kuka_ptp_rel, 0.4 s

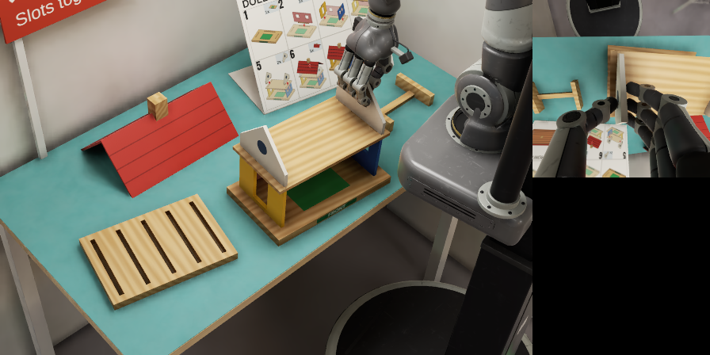R joints 7 0 -6 145 1 41 -109, 362 -40 236, 4 11 -99, 25 96 11, 10, tips 0 -18 176, 30 15 178, 0 15 178, -30 15 178. Torso joints 818. Camera -325 1272 1443, 41 -57 -72, -79 -61 3

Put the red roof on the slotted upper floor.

PTP_REL {A1 -0.05, A2 -4.19, A3 0.12, A4 -1.48, A5 -3.84, A6 6.44, A7 0.60}
GRIP(21.3)
SET_thumb({thumb_x 0.0, thumb_y -4.7, thumb_z 0.0})
SET_index({index_x 0.0, index_y 5.7, index_z 0.0})
SET_middle({middle_x 0.0, middle_y 5.7, middle_z 0.0})
SET_ring({ring_x 0.0, ring_y 5.7, ring_z 0.0})
